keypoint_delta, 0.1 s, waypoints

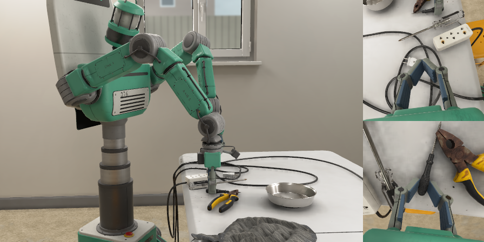R 96 414 1215, 0 100 1, 0 1 -100, 17. L 137 338 1427, 10 73 -68, -99 0 -15, 0. Base. Camera 1168, 0 15 99, 100 1 0

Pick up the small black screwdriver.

R478491500499500495499500504 L500500500495500499504500501 B501500500
